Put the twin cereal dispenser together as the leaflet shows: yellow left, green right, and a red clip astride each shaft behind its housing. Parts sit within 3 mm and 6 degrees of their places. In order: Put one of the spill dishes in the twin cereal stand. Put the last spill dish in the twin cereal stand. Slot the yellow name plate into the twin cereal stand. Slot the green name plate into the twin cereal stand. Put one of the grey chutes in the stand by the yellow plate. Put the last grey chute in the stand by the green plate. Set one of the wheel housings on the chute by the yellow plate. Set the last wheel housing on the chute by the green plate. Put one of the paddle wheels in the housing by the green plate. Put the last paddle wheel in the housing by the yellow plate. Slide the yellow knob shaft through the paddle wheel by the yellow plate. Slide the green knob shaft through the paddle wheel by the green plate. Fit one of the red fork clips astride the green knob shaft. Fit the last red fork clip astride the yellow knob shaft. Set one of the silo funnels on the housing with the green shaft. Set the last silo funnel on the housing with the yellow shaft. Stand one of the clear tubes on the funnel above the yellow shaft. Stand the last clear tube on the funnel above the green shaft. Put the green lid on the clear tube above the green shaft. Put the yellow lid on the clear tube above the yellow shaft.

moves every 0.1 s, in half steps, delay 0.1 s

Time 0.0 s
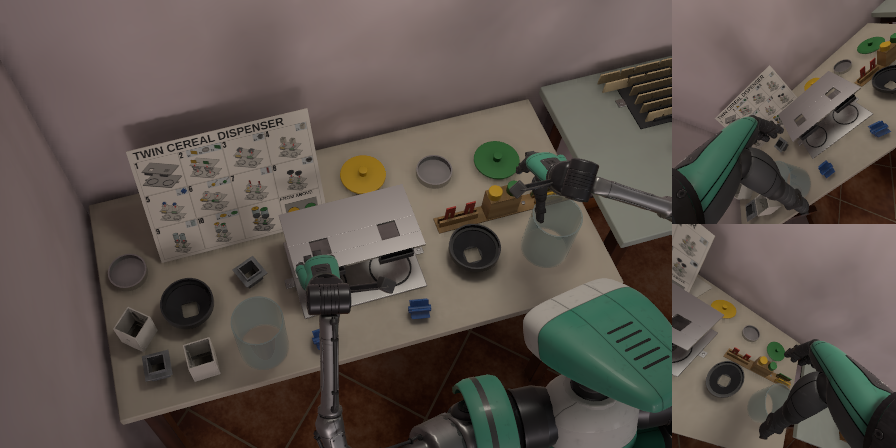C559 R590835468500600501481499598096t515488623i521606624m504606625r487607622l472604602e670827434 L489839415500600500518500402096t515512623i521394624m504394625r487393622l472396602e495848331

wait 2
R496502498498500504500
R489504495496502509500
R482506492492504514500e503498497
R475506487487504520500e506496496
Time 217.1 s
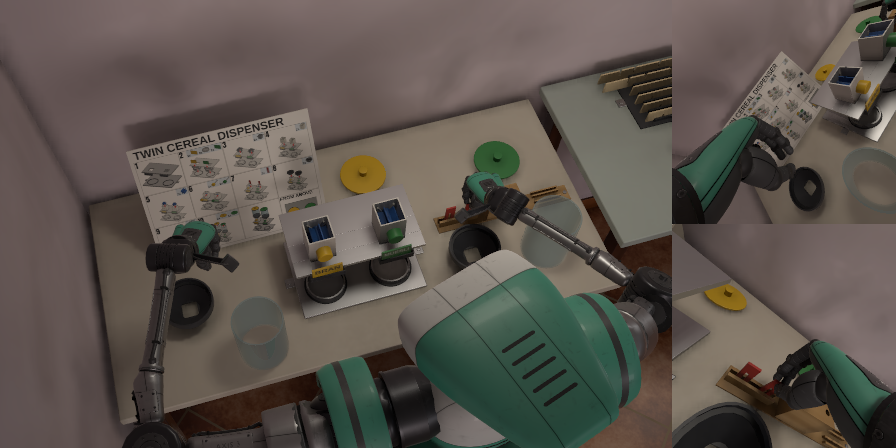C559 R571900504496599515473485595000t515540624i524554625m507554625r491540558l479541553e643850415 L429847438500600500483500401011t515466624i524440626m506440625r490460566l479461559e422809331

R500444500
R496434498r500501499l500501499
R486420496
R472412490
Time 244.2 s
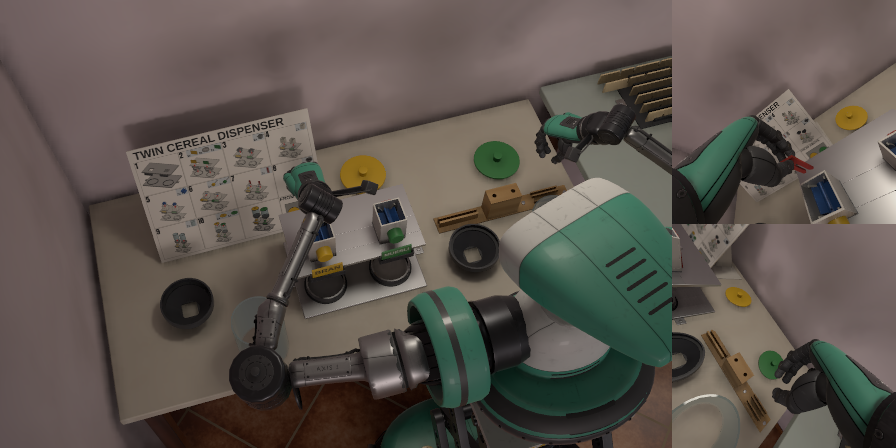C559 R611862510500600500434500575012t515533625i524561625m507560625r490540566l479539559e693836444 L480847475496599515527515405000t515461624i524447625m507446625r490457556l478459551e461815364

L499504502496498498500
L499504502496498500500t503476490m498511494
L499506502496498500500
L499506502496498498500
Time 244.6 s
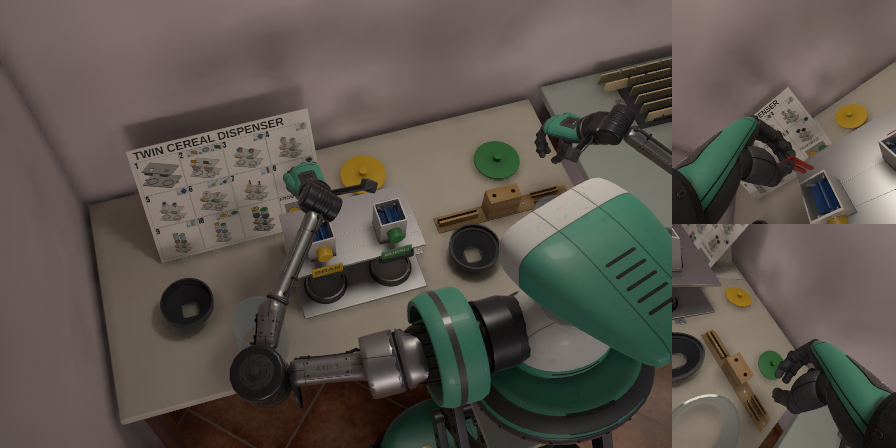C559 R611862510500600500434500575012t515533625i524561625m507560625r490540566l479539559e693836444 L480848475496599513528513405000t515461624i525448625m508447625r490457556l478459551e461817366

L497504501496498498500
L498504499496498500500
L499506502496498500500
L499506502496498498500
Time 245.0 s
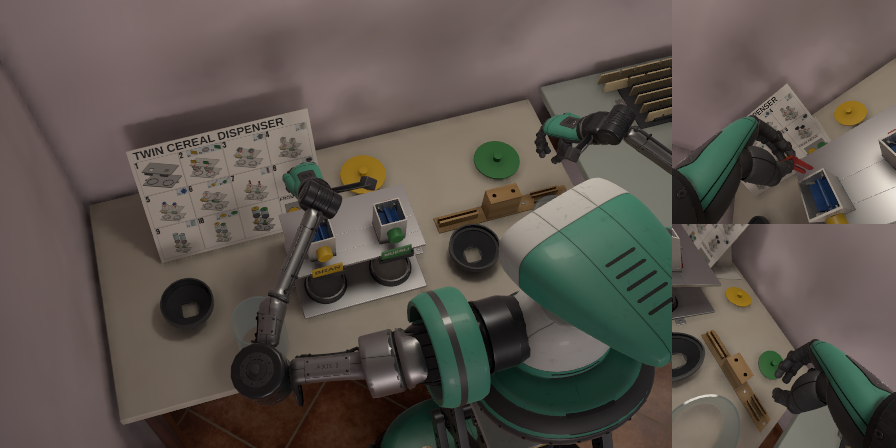C559 R611862510500600500434500575012t515533625i524561625m507560625r490540566l479539559e693836444 L480849475497599509529510405000t515460624i525448625m507447625r490457556l478459551e461820368

L499504502496498498500
L497504501496498500500
L500506500496498500500
L500508500496498498500
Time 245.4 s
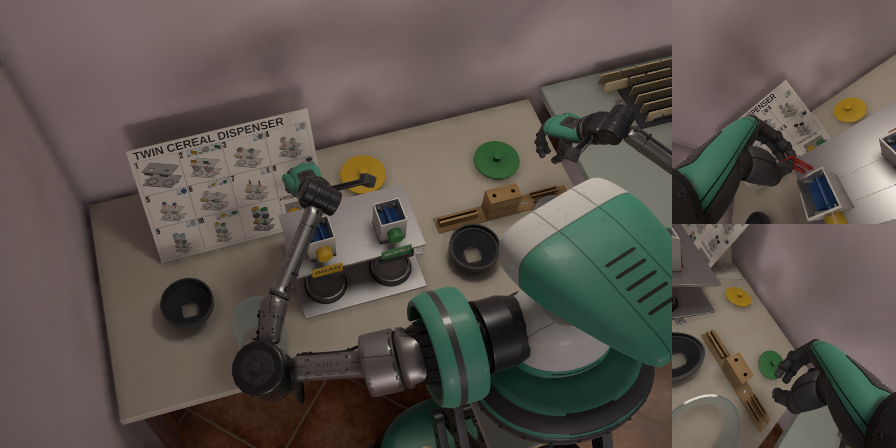C559 R611862510500600500434500575012t515533625i524561625m507560625r490540566l479539559e693836444 L480851476497600506531507405000t515460624i525448625m507447625r490457556l478459551e462822370

L500510500
L500510500498500499500
L501512498
L501512498
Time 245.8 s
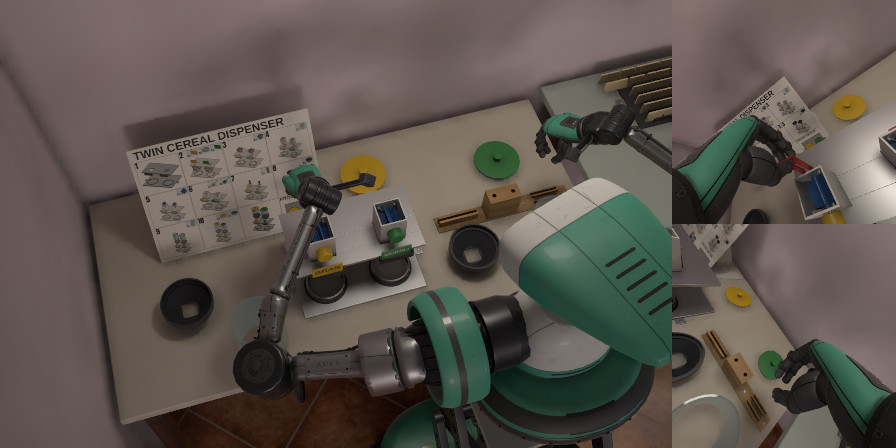C559 R611862510500600500434500575012t515533625i524561625m507560625r490540566l479539559e693836444 L480853476498600504532505405000t515460624i525448625m507447625r490457556l478459551e462823371

L502510496
L499510497
L499510497
L501512498
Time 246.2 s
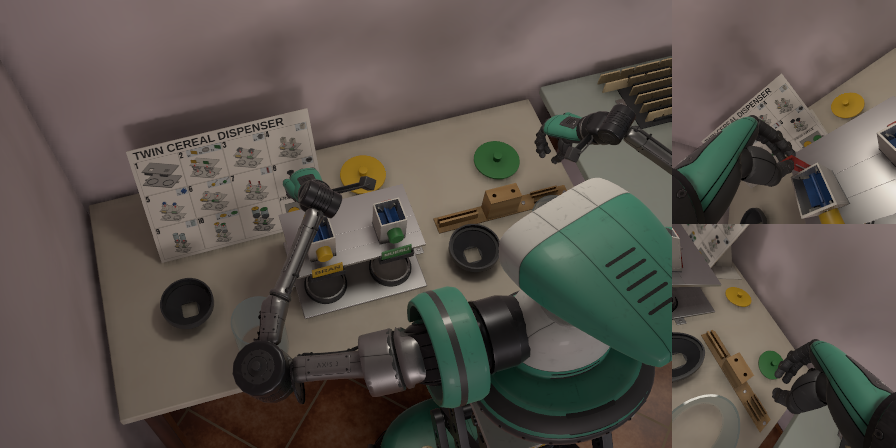C559 R611862510500600500434500575012t515533625i524561625m507560625r490540566l479539559e693836444 L480855475498600504532504405000t515460624i525448625m507447625r490457556l478459551e462823370

L501510498t504476489i496513494
L500510500
L500510500
L500512500
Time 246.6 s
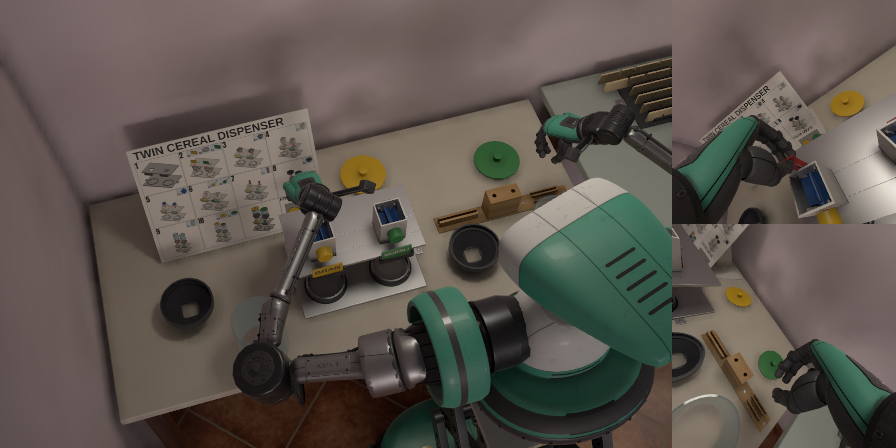C559 R611862510500600500434500575012t515533625i524561625m507560625r490540566l479539559e693836444 L480858475498600504532505405000t516461624i525448625m507447625r490457556l478459551e462823369

L501512498
L501512498
L500510500
L500510500
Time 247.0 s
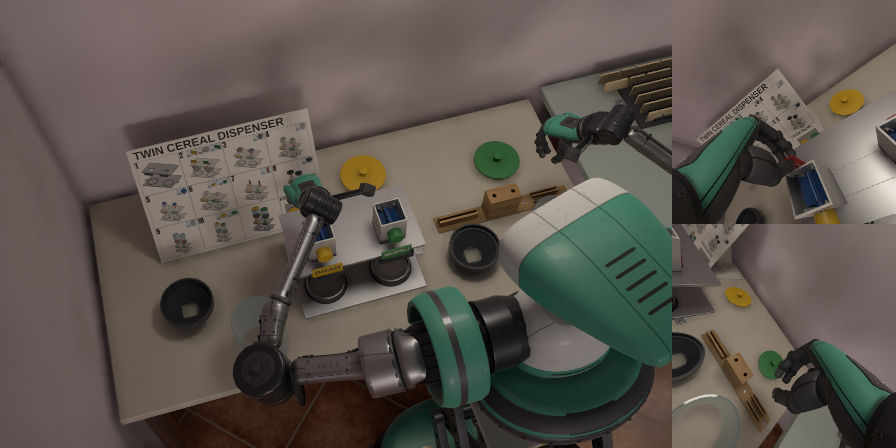C559 R611862510500600500434500575012t515533625i524561625m507560625r490540566l479539559e693836444 L480860475498600504532505405000t516460624i525448625m507447625r490457556l478459551e462823368

L501512498
L501516498500500500500
L498520499
L499524497500500500500
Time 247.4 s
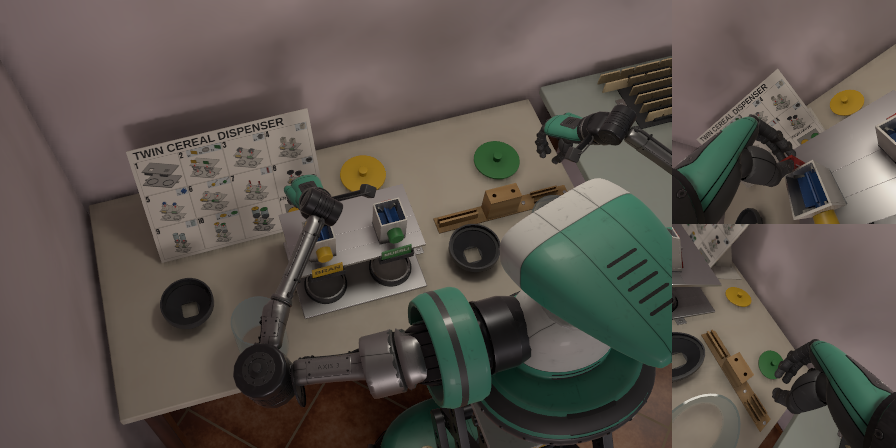C559 R611862510500600500434500575012t515533625i524561625m507560625r490540566l479539559e693836444 L480860475497600505532506405000t516460624i525448625m507447625r490457556l478459551e462823368

L499526497
L499526497500500500500
L499524497
L499526497500500500500
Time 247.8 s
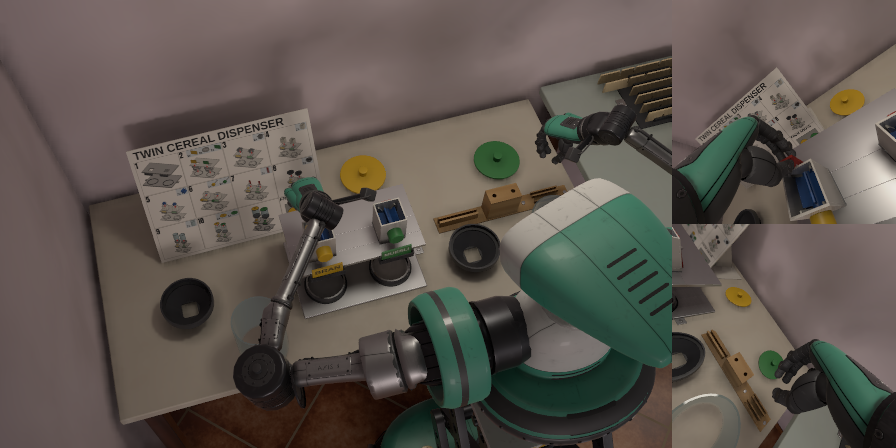C559 R611862510500600500434500575012t515533625i524561625m507560625r490540566l479539559e693836444 L480863475497600506532507405000t516460624i525448625m507446625r490457556l478459551e462823367

L501524498
L501518498500500500500
L500514500
hold
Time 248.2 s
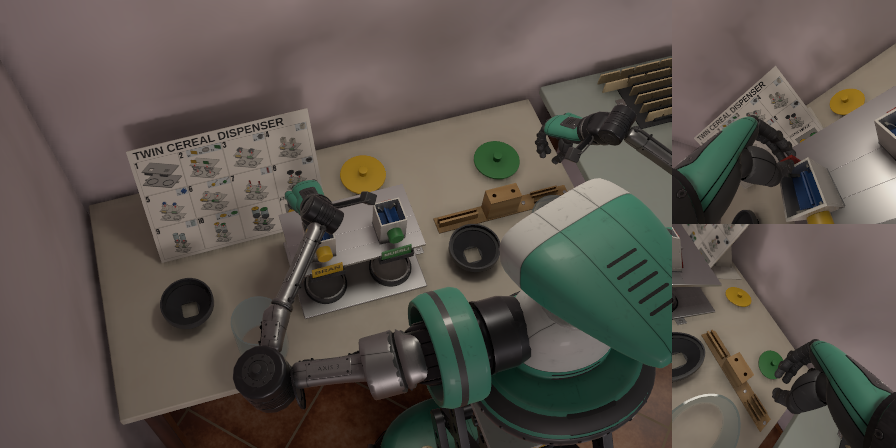C559 R611862510500600500434500575012t515533625i524561625m507560625r490540566l479539559e693837444 L480865475497600508532508406000t516460624i525448625m507446625r490457556l478459551e462823366

hold
hold
L498510499
L500508500t504482493i496510496m499508496
L501502498t501494498i498503499m500503499
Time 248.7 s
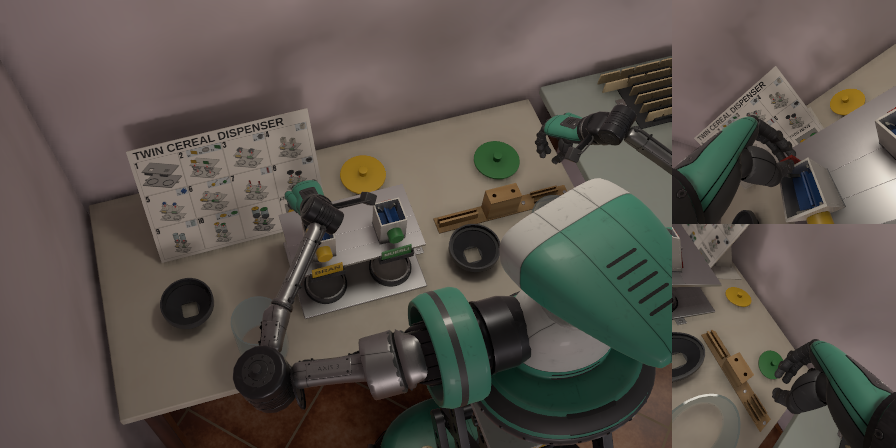C559 R611862510500600500434500575012t515533625i524561625m507560625r490540566l479539559e693836444 L480865475497600508532508406000t516460624i525448625m507446625r490457556l478459551e462823367

L501498498t500501500i500499500m500499500
L500498500t500501500m500499500
L500498500t500501500i501498500m500498500
L499496502496500498500t500502500i500498500m500498500
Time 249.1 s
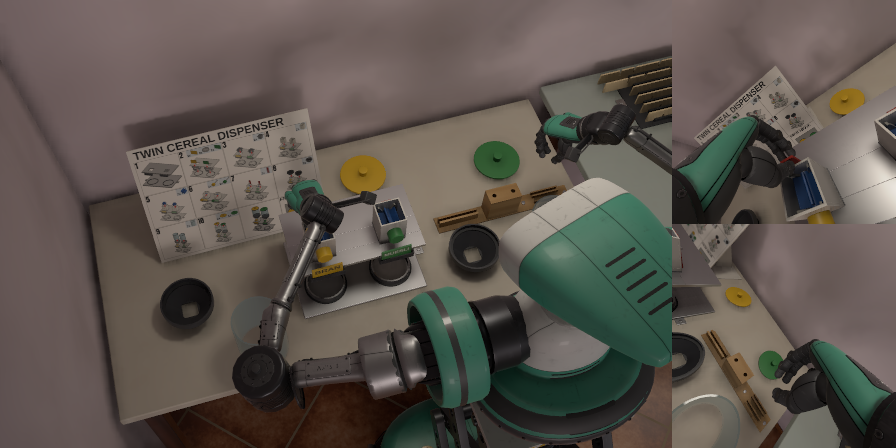C559 R611862510500600500434500575012t515533625i524561625m507560625r490540566l479539559e693837444 L480864475497600507532508405002t515463624i525446625m507445625r490457556l478459551e462822367

L499492502492502499500t500504500i500494500m500496500r500501501l500501501
L499492502492502499500t500504500i499495500r500501502l501502503
L499492502493502497500t500502500m500497500r500502506l501502505
L500494500491502496500r500501504l500501503
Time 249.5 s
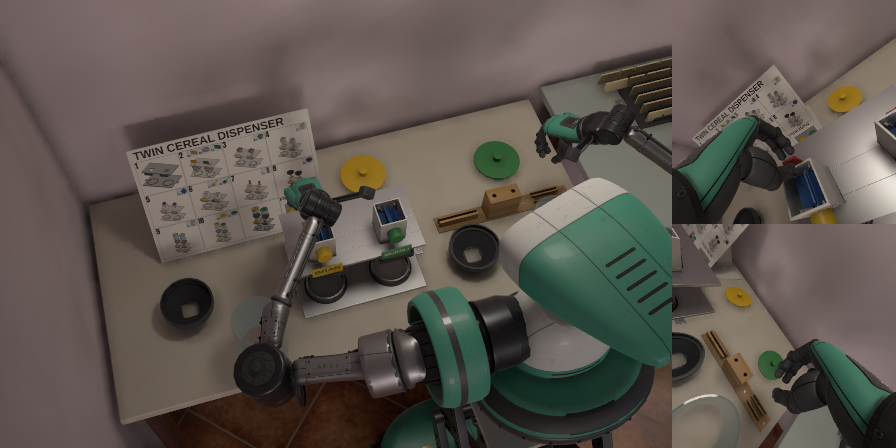C559 R611862510500600500434500575012t515533625i524561625m507560625r490540566l479539559e693836444 L480863475498600502531503405011t515466624i525441625m507441625r490458558l479460553e462824369

L500492500491502496500i499499500l500500502
L500494500493500497500r500502503l500500502
L499492502492500499500
L499494502490502498500r500501503
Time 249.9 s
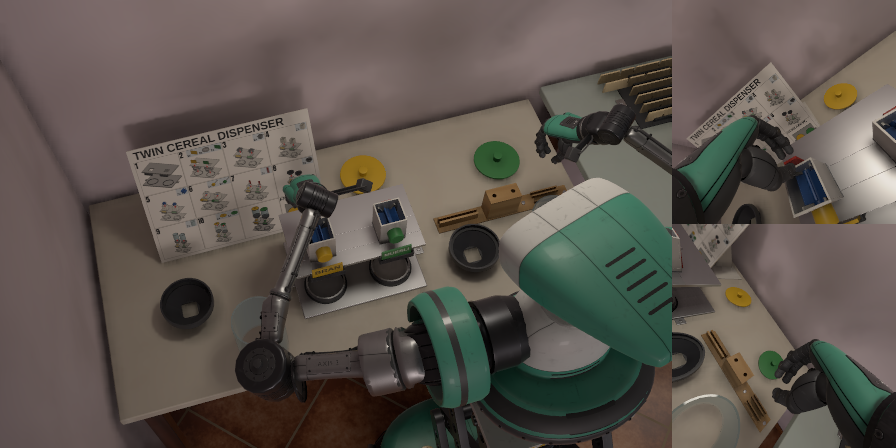C559 R611862510500600500434500575012t515533625i524561625m507560625r490540566l479539559e693836444 L480862475501600496530496405012t515466624i524440625m507440625r490460562l478461557e462826372

L499492502491502496500r500500502l500500502
L502492501493502497500
L501494498492502499500r500499501
L502494496492502499500r500499501l501500501
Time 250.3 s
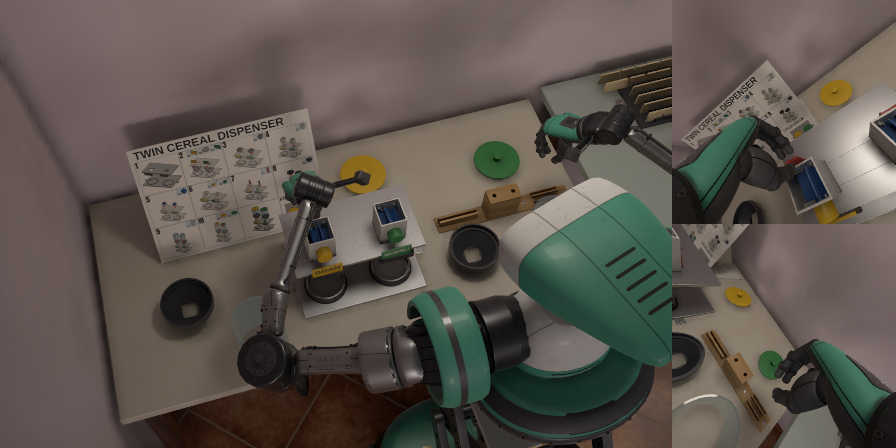C559 R611862510500600500434500575012t515533625i524561625m507560625r490540566l479539559e693836444 L480860475503599490528489405012t515466624i524440625m507440625r490461565l478461559e463828376

L502494496491502496500
L501492498491500496500
L501492498493500497500
L501494498493502497500
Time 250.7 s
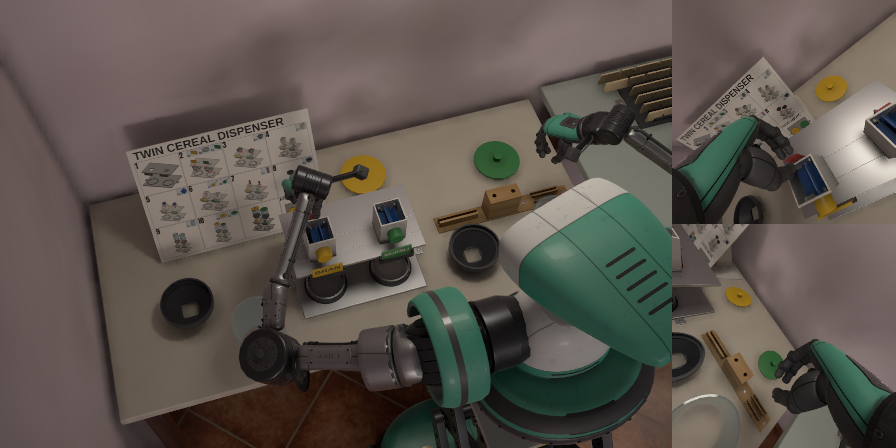C559 R611862510500600500434500575012t515533625i524561625m507560625r490540566l479539559e693836444 L480859474505598483527482405012t515466624i524440625m507440625r490460566l479461559e464829379

L501496498492502499500
L501496498
L500498500498500499500
hold
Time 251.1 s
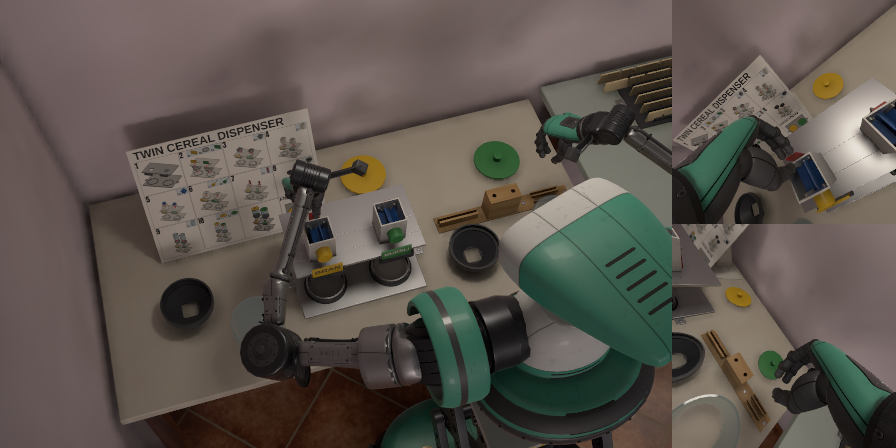C559 R611862510500600500434500575012t515533625i524561625m507560625r490540566l479539559e693836444 L480858473505598479526478406012t515466624i524440625m507440625r490460566l479461559e464830381

hold
L501508498
L502514496
L501514498
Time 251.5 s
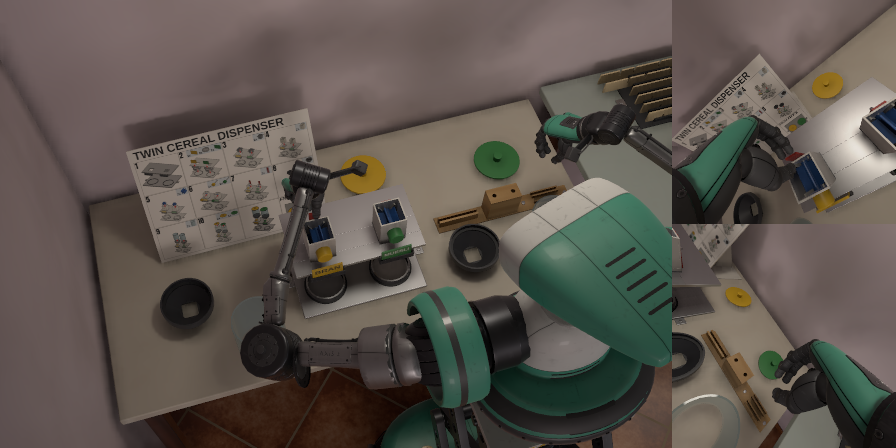C559 R611862510500600500434500575012t515533625i524561625m507560625r490540566l479539559e693836444 L481859473506598479526478406012t515466624i524440625m507440625r490460566l479461559e464830381

L498512499
L499510497
L502510496
L501510498m500498501
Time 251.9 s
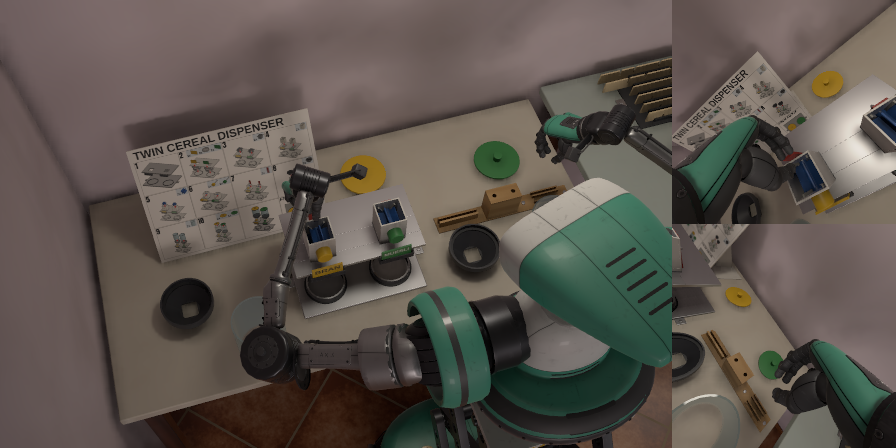C559 R611862510500600500434500575012t515533625i524561625m507560625r490540566l479539559e693836444 L480861473506598479526478406011t515466624i524440625m507442624r490460566l479461559e464830380

Lm500496502
hold
Lm500494503
L501506498m500493504
L501512498m500492504
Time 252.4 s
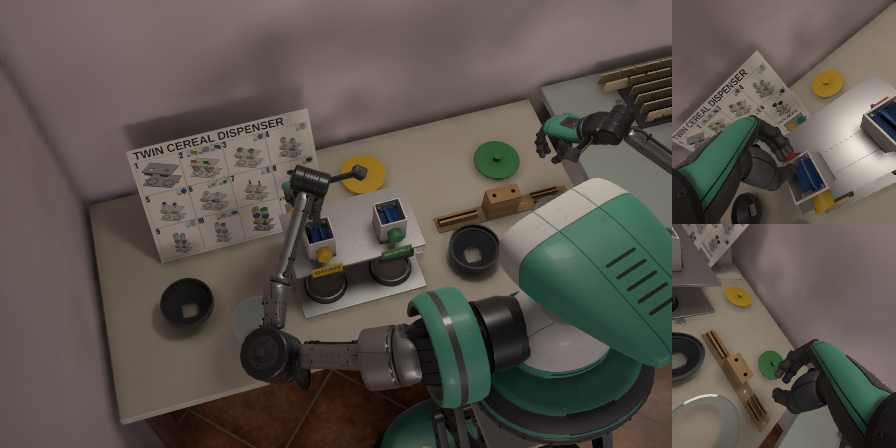C559 R611862510500600500434500575012t515533625i524561625m507560625r490540566l479539559e693836444 L480861473506598479526478406010t515467624i524440625m506444623r490460566l479461559e464830380

L501520498m500491505
L502526496m500490505
L502528496m501488506
L502530496m501487506
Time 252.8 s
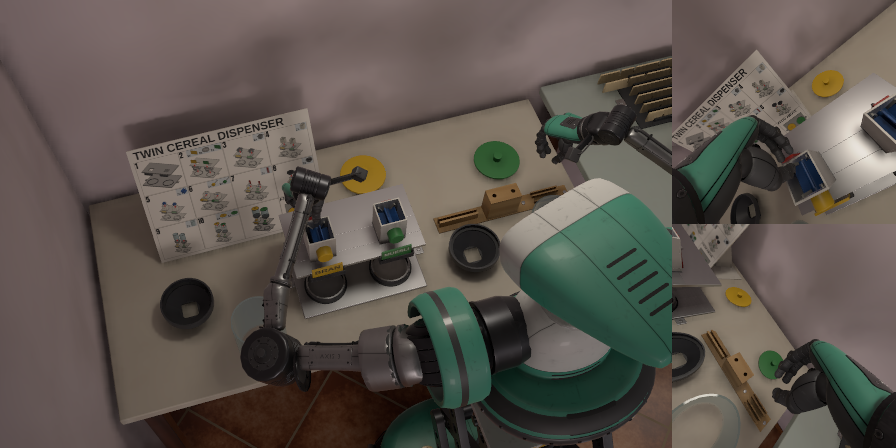C559 R611862510500600500434500575012t515533625i524561625m507560625r490540566l479539559e693836444 L480863473505598480526479406009t515467624i524439625m506445622r490460566l479461559e464830379

L503532497m501486507
L503532497m501485507
L503530497m501485507
Li500501500m501484507
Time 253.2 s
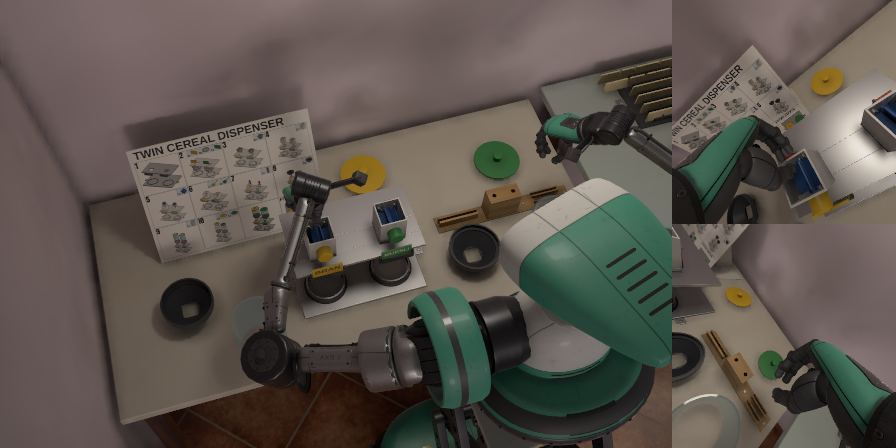C559 R611862510500600500434500575012t515533625i524561625m507560625r490540566l479539559e693836444 L480866473505598480526479406011t515467624i524439626m506443623r490460566l479461559e464831378

L503520497
Lm501482507
Lm501481508
L503518497m502480508
L502510496m502479508
L502500496i500501499m502479508
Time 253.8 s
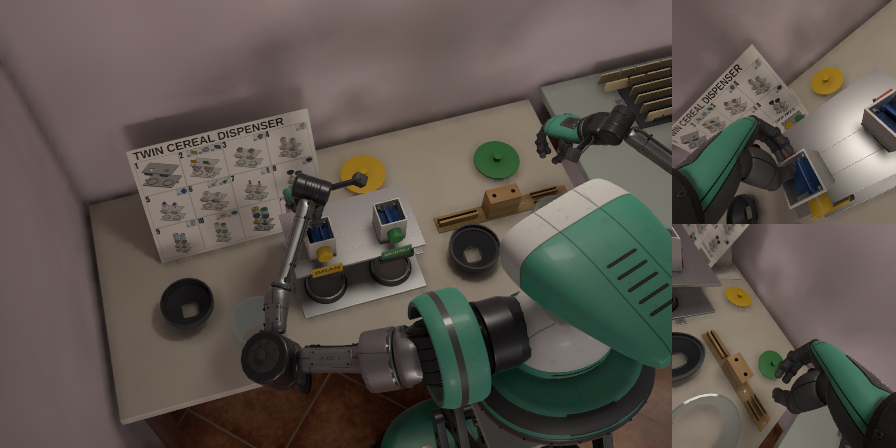C559 R611862510500600500434500575012t515533625i524561625m507560625r490540566l479539559e693836444 L480867473505598480526479406010t515466624i524439626m506443623r490460566l479461559e464831378

L502492496i500502499m501479507
L501488498m501481506
L500492500m501487503
L498488504m499510497
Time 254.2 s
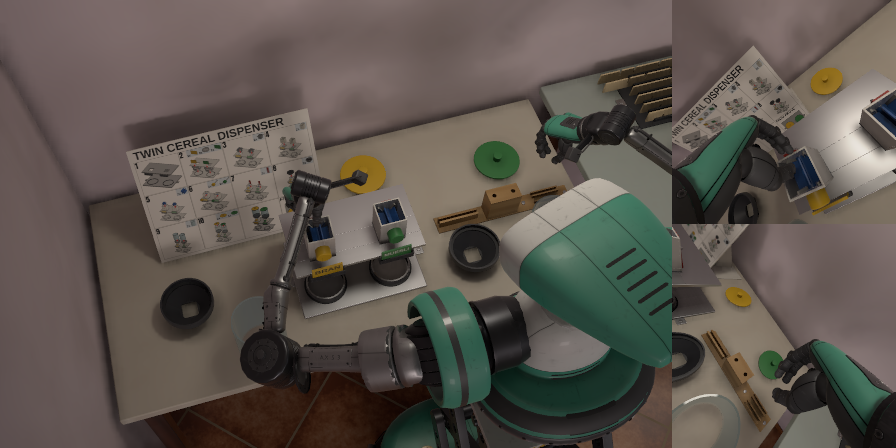C559 R611862510500600500434500575012t515533625i524561625m507560625r490540566l479539559e693837444 L480865472506598479526478406019t515466624i524440625m507424631r490460566l479461559e464831378

L489482506m499516494
L477474512i500499500m499515495
L471472516
L475476518
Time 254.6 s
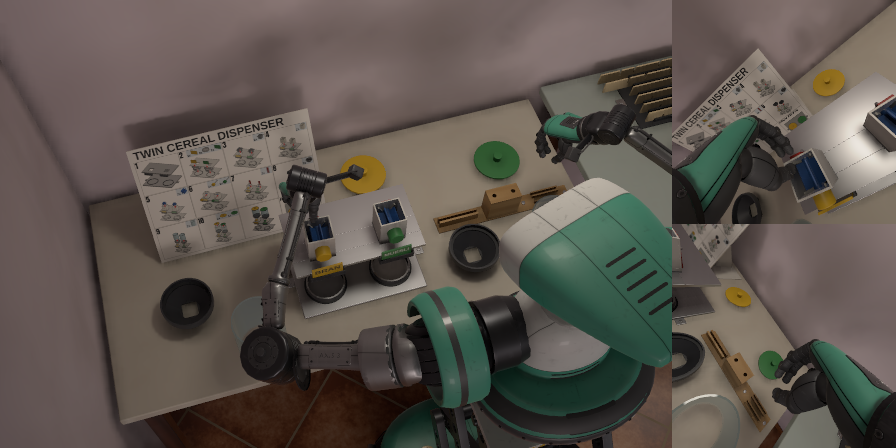C559 R611862510500600500434500575012t515533625i524561625m507560625r490540566l479539559e693836444 L478861474506598479526478406013t515466624i524440625m507437626r490460566l479461559e464830380

L485486509
L495494502
hold
hold
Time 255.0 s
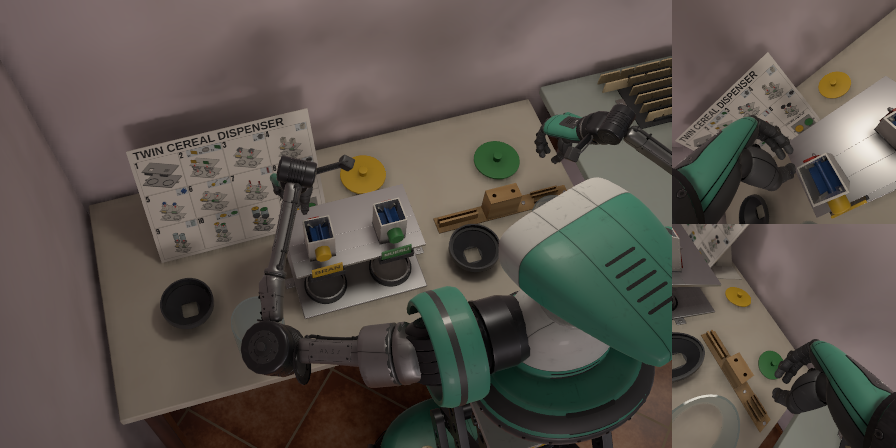C559 R611862510500600500434500575012t515533625i524561625m507560625r490540566l479539559e693836444 L474858476506598479526478406012t515466624i524439625m506440626r490460566l479461559e464830383

L513512495500502500500
L524522489500506500500
L525528487500506500500
L521528487500506500500
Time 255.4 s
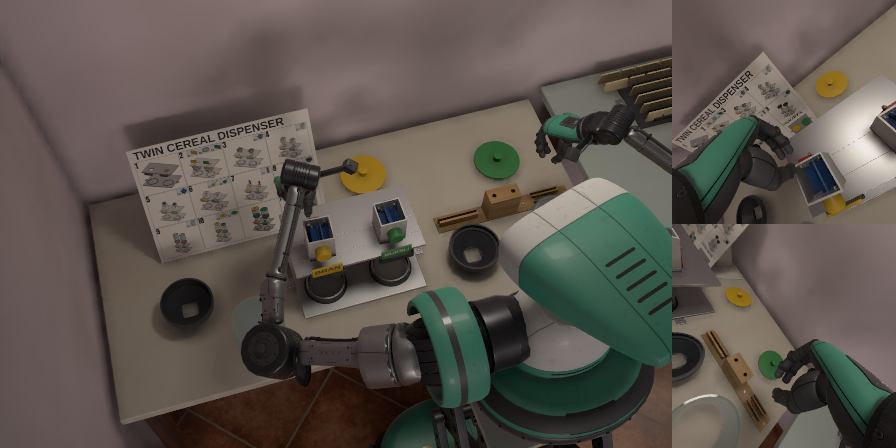C559 R611862510500600500434500575012t515533625i524561625m507560625r490540566l479539559e693836444 L477860475505598479524478405012t515466624i524439625m506440626r490460566l479461559e464830381

L515524491e497496488
L506520496500502500500
L503514499
L503510499
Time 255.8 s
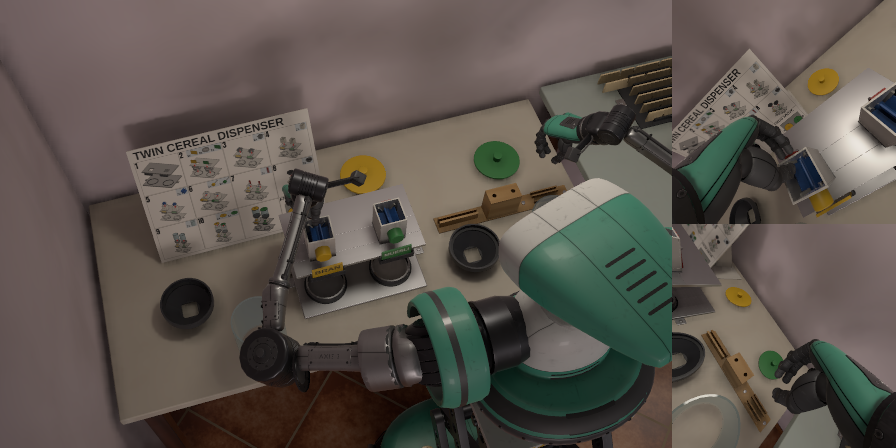C559 R611862510500600500434500575012t515533625i524561625m507560625r490540566l479539559e693837444 L480865473505598479521478405012t515466624i524439625m506440626r490460566l479461559e464830379

L505508498
L507510499i500500501
hold
L503508499m500497501
